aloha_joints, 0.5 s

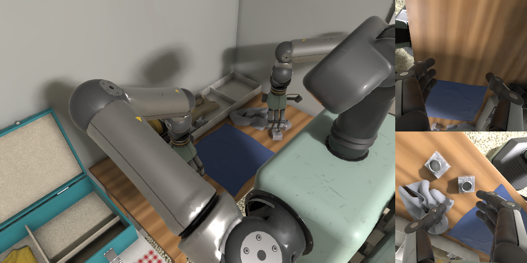R joints 112 75 -124 113 -76 0 -8, 425 -430 85, 0 0 -100, -70 71 0, 58, tips 0 -39 145, 23 37 146, 0 37 146, -23 37 146. L joints 116 9 -125 106 -54 17 10, 472 28 114, -1 0 -100, 100 9 -1, 99, tips 0 59 145, 23 -57 147, 0 -57 147, -23 -58 147. Torso joints 702. Base. Camera -14 406 886, 53 -49 -69, -70 -72 -3
[2.021, 0.154, -2.180, 1.858, -0.946, 0.289, 0.180, 0.78, 0.000, 0.059, 0.145, 0.023, -0.057, 0.147, 0.000, -0.057, 0.147, -0.023, -0.058, 0.147, 1.950, 1.306, -2.157, 1.971, -1.333, 0.004, -0.143, 0.46, 0.000, -0.039, 0.145, 0.023, 0.037, 0.146, 0.000, 0.037, 0.146, -0.023, 0.037, 0.146, 0.702, 0.000, 0.000, 0.000]

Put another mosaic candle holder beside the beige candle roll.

[2.021, 0.154, -2.180, 1.857, -0.946, 0.289, 0.179, 0.79, 0.000, 0.059, 0.145, 0.023, -0.058, 0.147, 0.000, -0.058, 0.147, -0.023, -0.058, 0.146, 1.933, 1.377, -2.161, 2.033, -1.333, -0.042, -0.140, 0.44, 0.000, -0.037, 0.145, 0.023, 0.035, 0.146, 0.000, 0.035, 0.146, -0.023, 0.035, 0.146, 0.702, 0.000, 0.000, 0.000]
